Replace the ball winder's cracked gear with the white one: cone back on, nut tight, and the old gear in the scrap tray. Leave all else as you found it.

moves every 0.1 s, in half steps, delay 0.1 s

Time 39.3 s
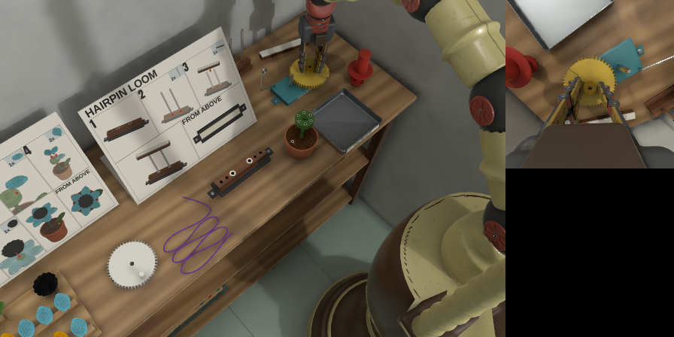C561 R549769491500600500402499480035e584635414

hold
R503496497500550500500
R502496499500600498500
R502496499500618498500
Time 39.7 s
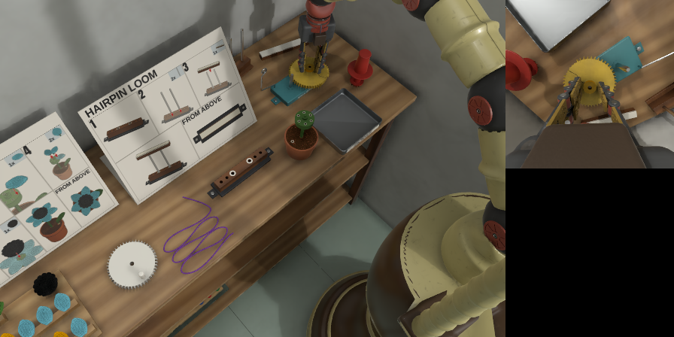C561 R549768491499600500400499504035e584635414

R500498498500620498500
R500498498502622499500
R502496499502622499500
R502496499500620500500
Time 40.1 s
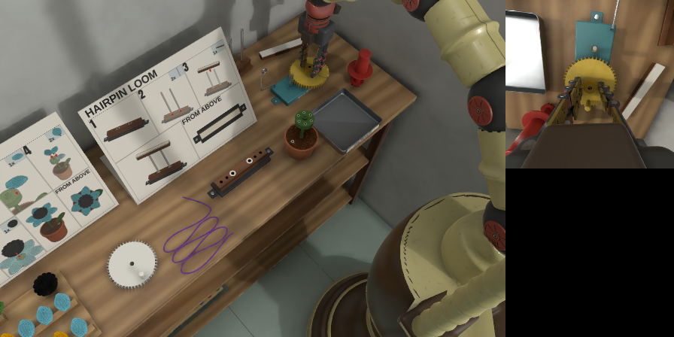C561 R549769491500600500441500581035e584635414

R502496499500620500500
R502496499500620500500
R502496499500620498500
R502496499500622498500
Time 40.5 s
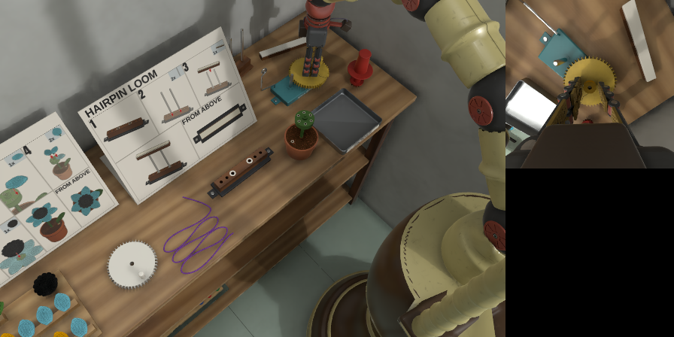C561 R549769491500600500526500597035e584635414

R500496498500622500500
R502496499502620500500
R502496499500620498500
R502496499500620498500
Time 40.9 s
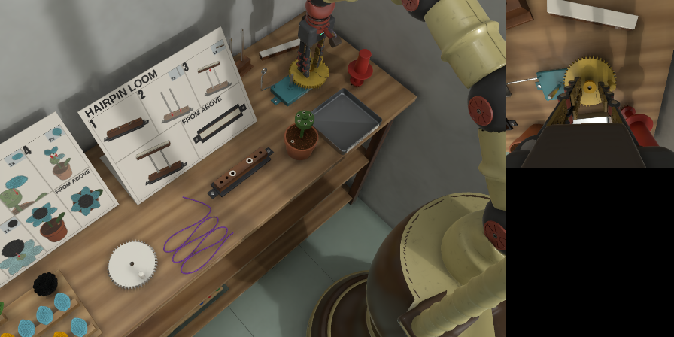C561 R549769491500600500587500550035e584635414

R502496499500620500500
R502496499502620500500
R502496499500622500500
R500496498500622500500
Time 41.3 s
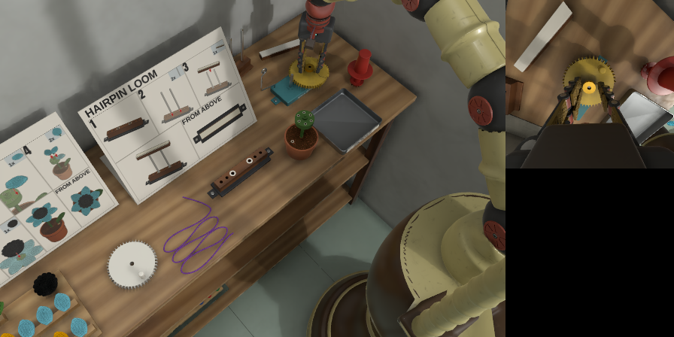C561 R549769491500600500593500464035e584635414

R500498498500620498500
R500496498500620498500
R500496498500620500500
R502496499502620500500
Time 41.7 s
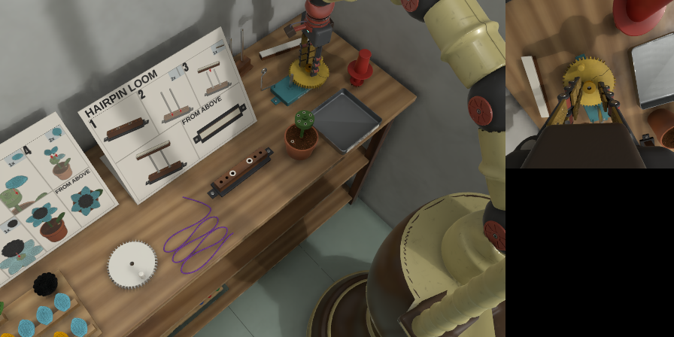C561 R549769491500600499519499402035e584635414

R502496499502620499483
R500496498500620498500
R499496498500612500500
R500498498500572500500
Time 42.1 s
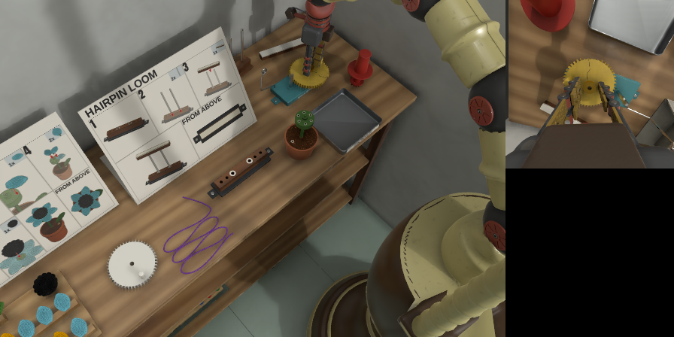C561 R549768491500600499436500423035e584635414

hold
R502496499500504500500
hold
hold
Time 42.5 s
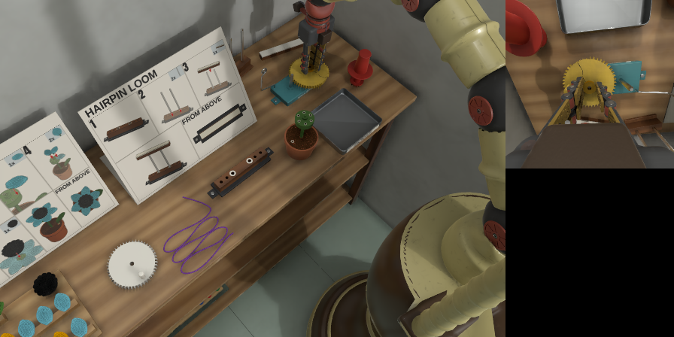C561 R549769491500600499421500439026e584635414

R502496499500492500500
R502496499500454500500
R502494499500410502490
R502494499500390502500
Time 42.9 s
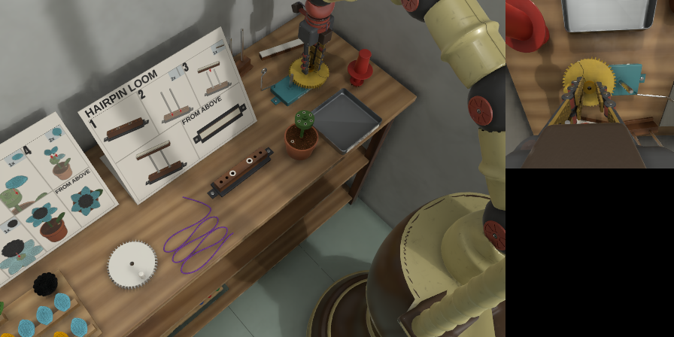C561 R549769491500600499430500428025e584635414

R503494497500388502500
R503494497500388502500
R503494497500386502500
R503494497500386502500
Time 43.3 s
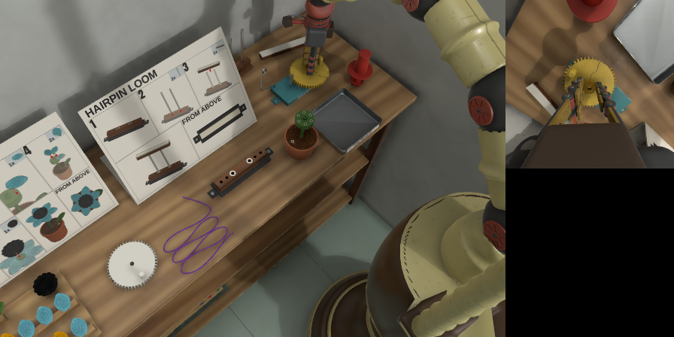C561 R549769491500600500505500400025e584635413

R502492499498386501500
R502492499498388501500
R502492499500388502500
R502492499500386500500
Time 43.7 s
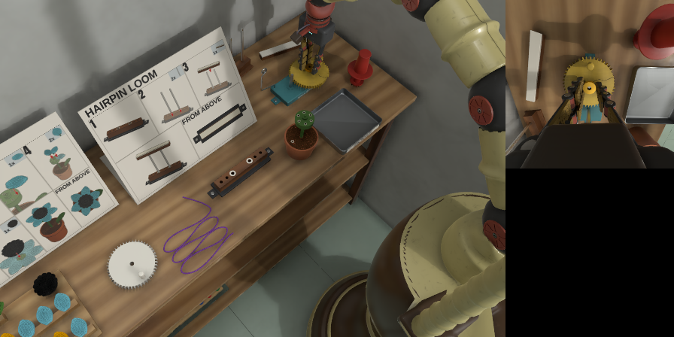C561 R549769491500600500584500446024e584635413

R502492499500386500500
R502492499500386502500
R502492499498386501500
R502492499498388500500
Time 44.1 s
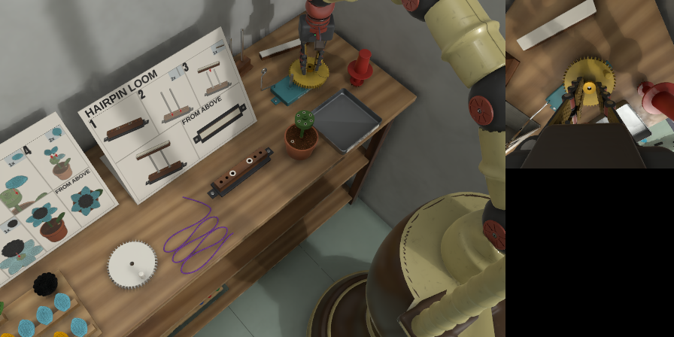C561 R549768491500600500596500527024e584635413

R502498499500388500500
R502498499500386500500
R502496499500394502500
R502496499500434500500
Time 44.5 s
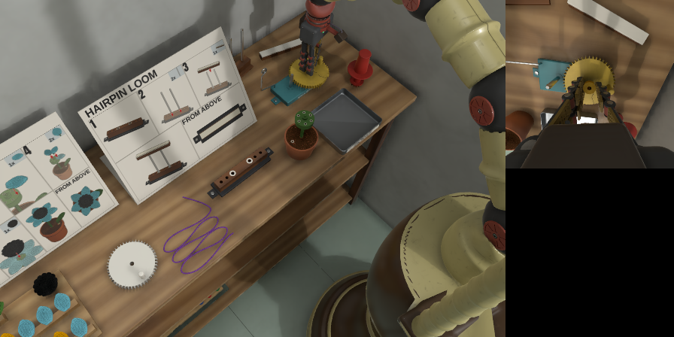C561 R549768491500600500545500589024e584635413

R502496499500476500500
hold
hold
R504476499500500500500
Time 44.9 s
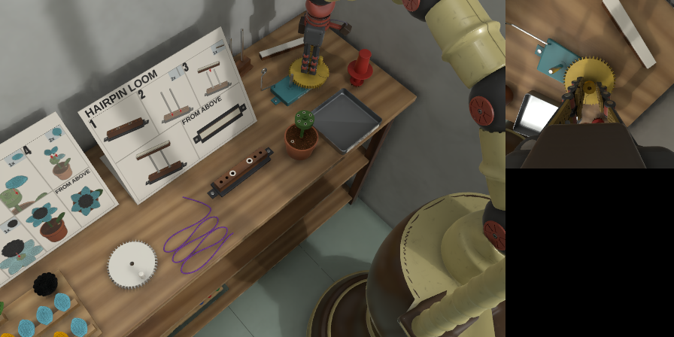C561 R549768491500600500526500596024e584635413

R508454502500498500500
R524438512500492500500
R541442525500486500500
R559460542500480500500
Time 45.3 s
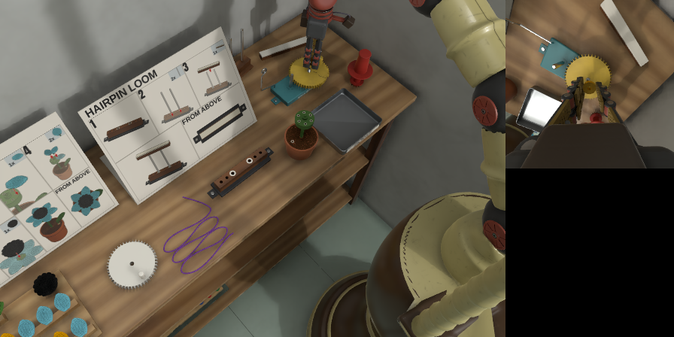C561 R552759493500600501522499597026e588629412

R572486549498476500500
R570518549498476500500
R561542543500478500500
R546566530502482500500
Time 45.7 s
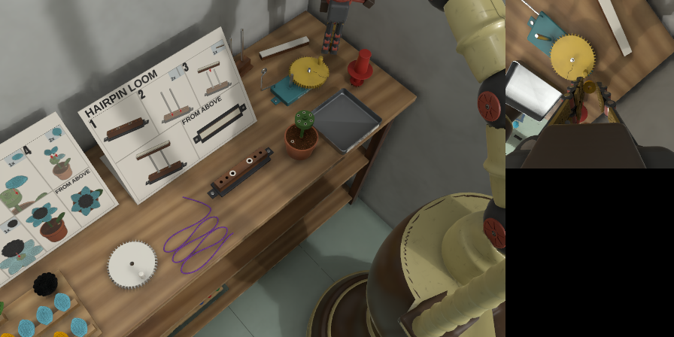C561 R566759503500600499506501600026e595635419

R532578519504488501500
R516572508
R506554501502498499500
R500534498
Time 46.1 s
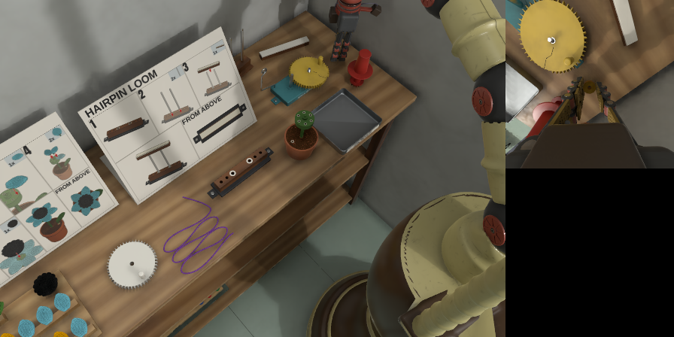C561 R572774508500600500498500600025e596645424

R499522496502500500517
R499508498
hold
hold
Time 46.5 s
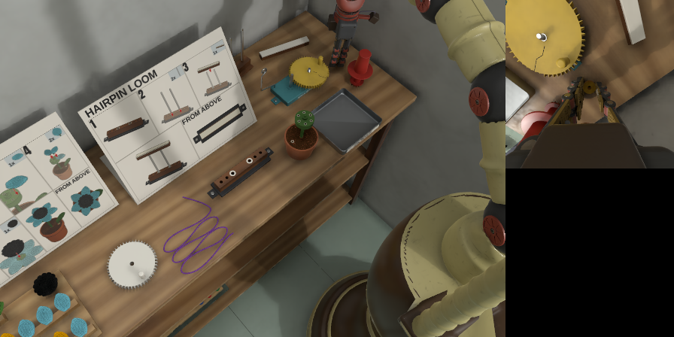C561 R572778508500600501498499600025e596647424

Re493510513
hold
hold
hold
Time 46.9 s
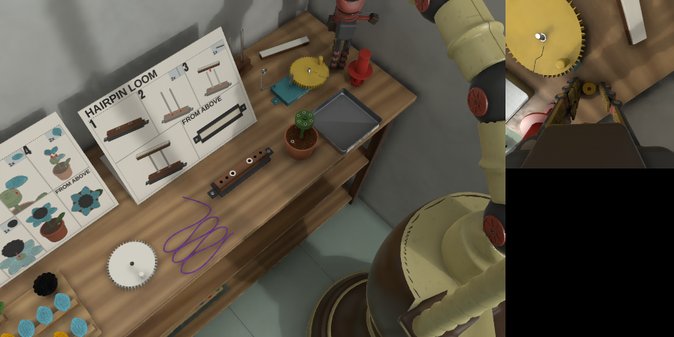C561 R572779507500600500498499600042e596647425

R500472498
R499446498500502500500
R493418494500516500500
R485410486500534500500
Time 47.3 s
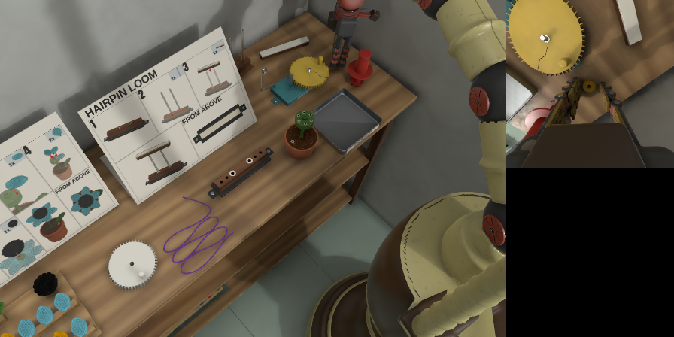C561 R572774508500600501498499600042e596643423

R472422480500558500500
R463446474498578500500
R458472471499586498500
R459486473499586498500
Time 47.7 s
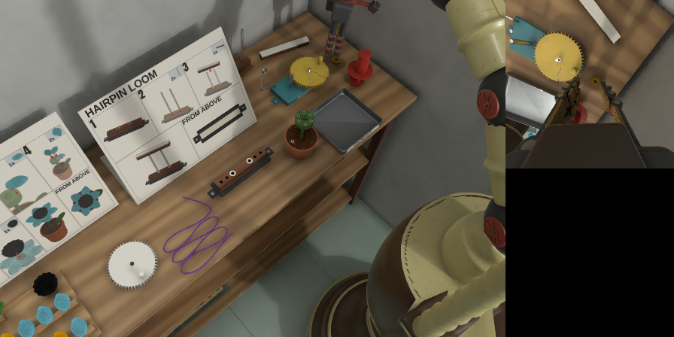C561 R565758503500600501545499589042e593632417

R463498474498578500500
R471500478500566500500
R485500486500540500500
R496498493
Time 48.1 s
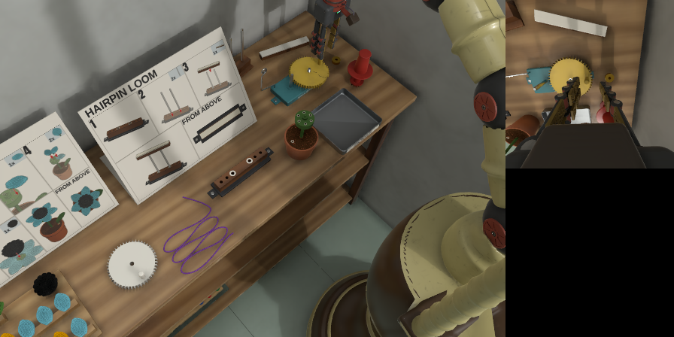C561 R558758499501600500584499554042e590631415

R502496499500502502500
hold
hold
R500514498500500500492
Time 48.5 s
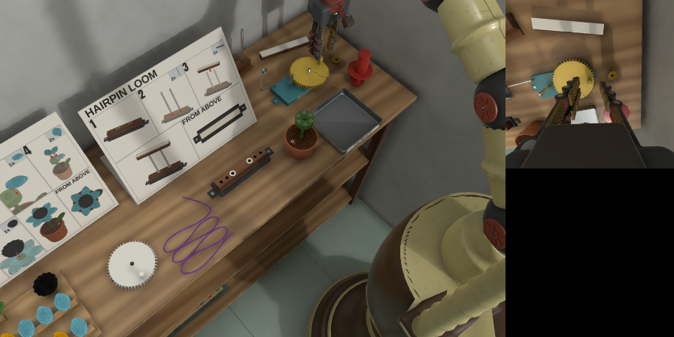C561 R558758498500600500586500552042e590631415

R500532500
R502542500
R502540500
R502532499
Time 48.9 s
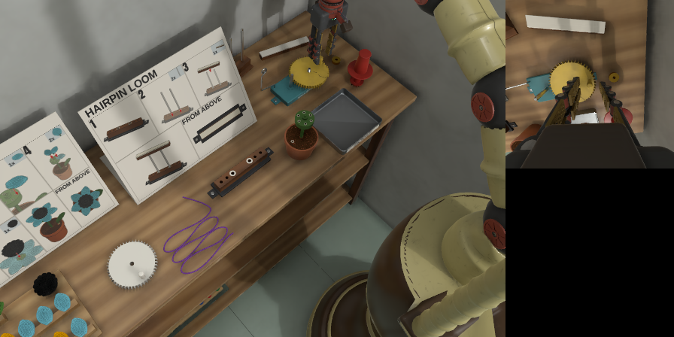C561 R558765499500600500586500552036e589637417

R501522496
R501510496
R500502498
hold
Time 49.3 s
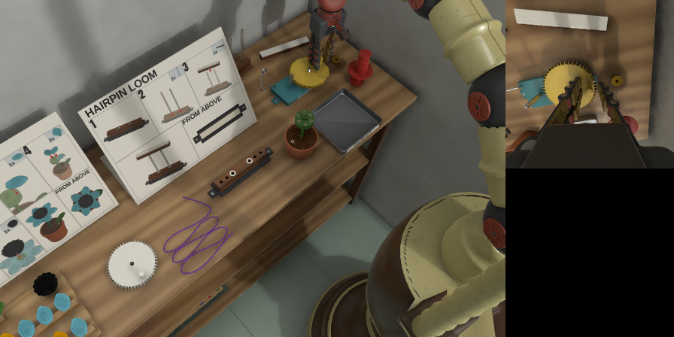C561 R558770499500600500586500552034e589639418

R500496498500500500473
hold
hold
R502496499
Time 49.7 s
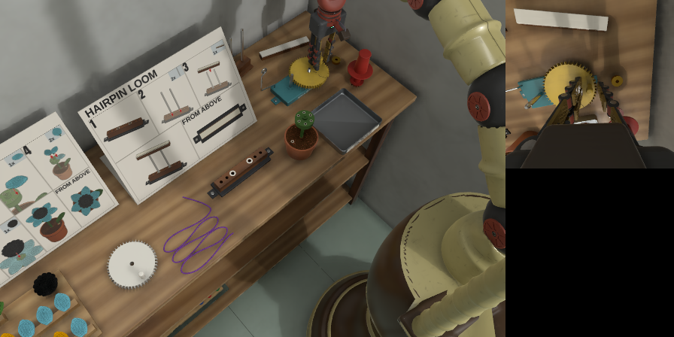C561 R557770499500600500586500552027e588639418

hold
hold
hold
hold
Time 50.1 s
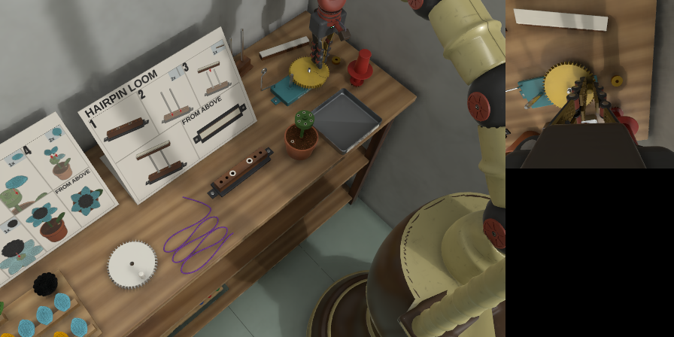C561 R557770499500600500586500552012e589639418

hold
hold
hold
hold
R502476499
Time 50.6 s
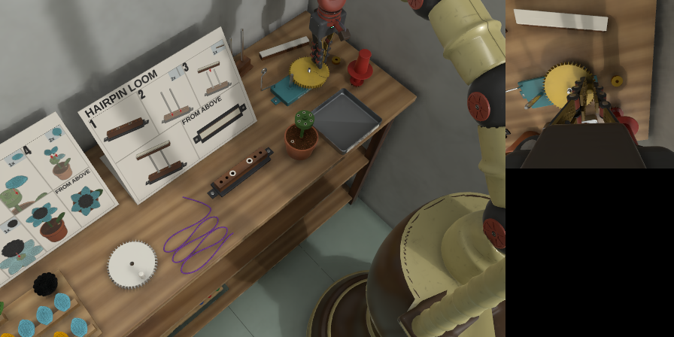C561 R557770499500600500586500552011e589639418

R502456499
R503446497
R507452487
R518466463
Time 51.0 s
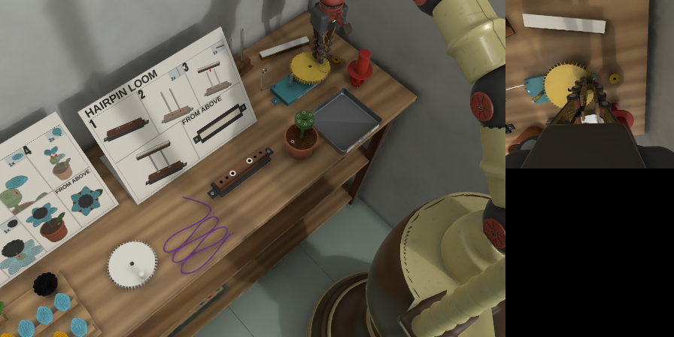C561 R558762498500600500586500552011e590632415

R532480438
R544492416
R550500403
R550508401
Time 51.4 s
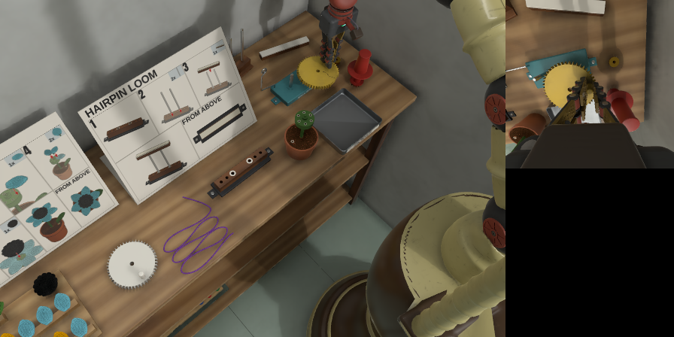C561 R564759487500600501586500552011e593623409

R550514403
R547518405
R546518409
R537512427
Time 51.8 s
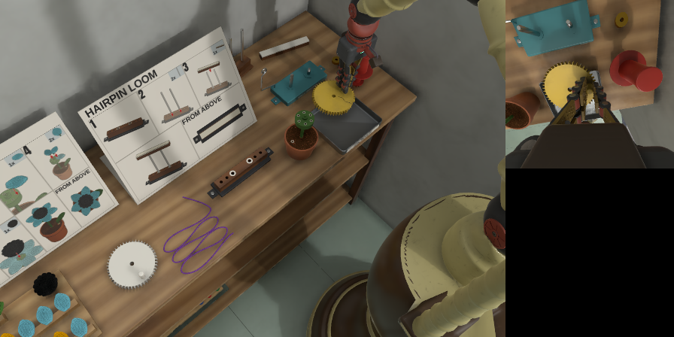C561 R575763464500600501586500552011e599613398

R527508449
R515502475
hold
R500496498
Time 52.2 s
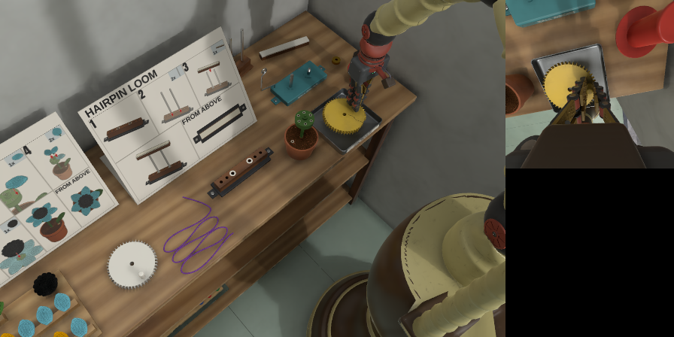C561 R580765455500600500586500552011e600611396

hold
hold
hold
R499508506
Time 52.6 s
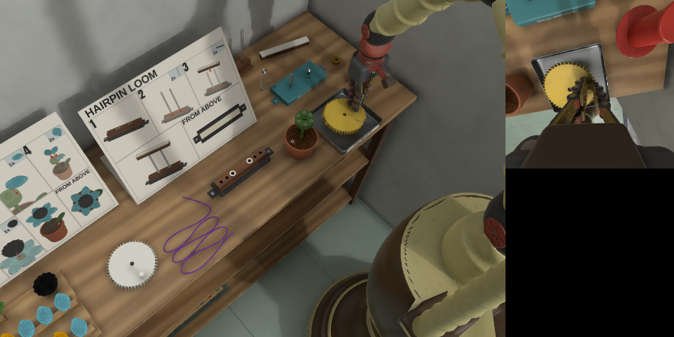C561 R580765455500600500586500552011e600611396

R495522513
R495532511500500502500
R499532504
R503526497
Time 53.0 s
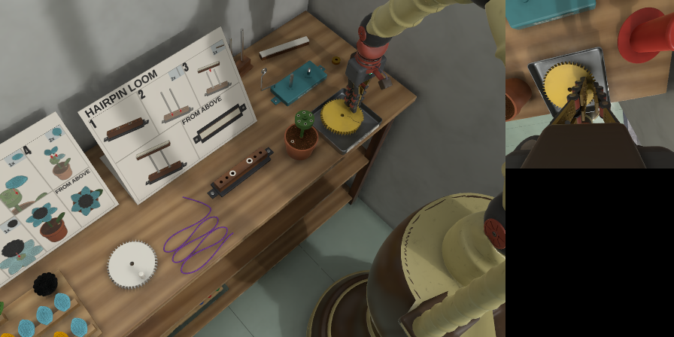C561 R579771457500600499586500552011e599616400

R503516497502500500523
R500506498
hold
hold
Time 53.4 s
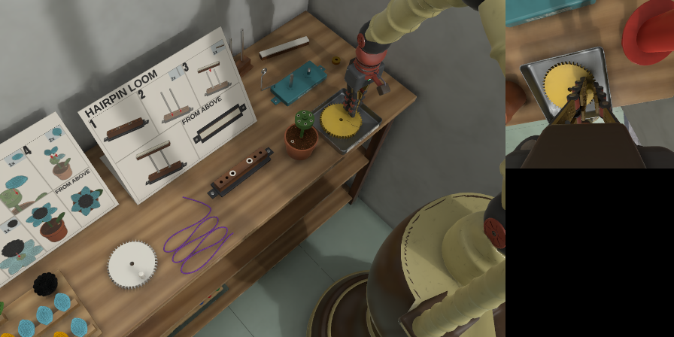C561 R579775457500600500586500552015e598618401

hold
hold
hold
hold
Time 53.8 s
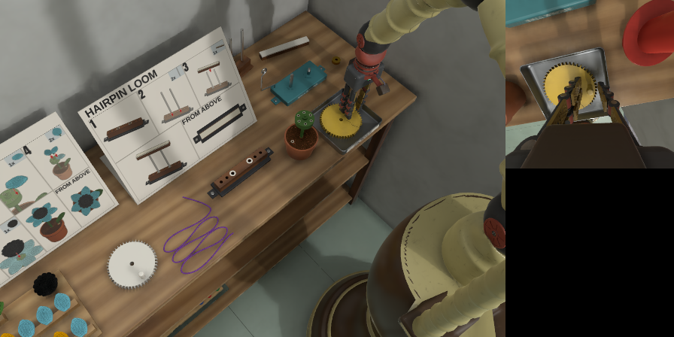C561 R579775457500600500586500552035e598618401

R502468499
R500438498500500500540
R497408497502498500540
R493398488500498500540
